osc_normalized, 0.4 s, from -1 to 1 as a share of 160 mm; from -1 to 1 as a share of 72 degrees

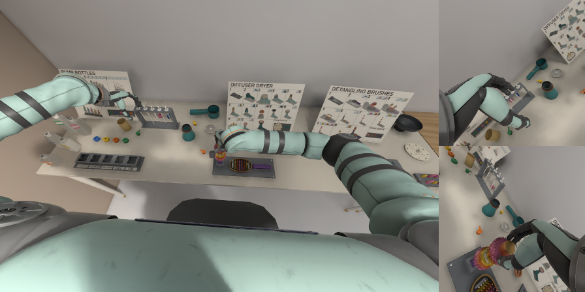R 400 23 225, 1 0 -100, 93 38 1, 36, tips 13 15 104, 20 63 105, 5 63 105. L 471 379 337, -1 -19 -98, -99 11 -1, 61, tips 13 -3 105, 18 -76 105, 3 -76 105. Base. Camera 62 7 773, 52 3 -85, 7 -100 0

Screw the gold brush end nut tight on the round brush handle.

[0.000, 0.000, 0.000, 0.000, 0.000, 0.000, 0.42, -0.002, 0.024, 0.000, 0.000, -0.053, 0.000, 0.000, -0.046, 0.000, 0.000, 0.000, 0.000, 0.000, 0.000, 0.000, -0.50, 0.000, 0.000, 0.000, 0.000, 0.000, 0.000, 0.000, 0.000, 0.000, 0.000, 0.000, 0.000]
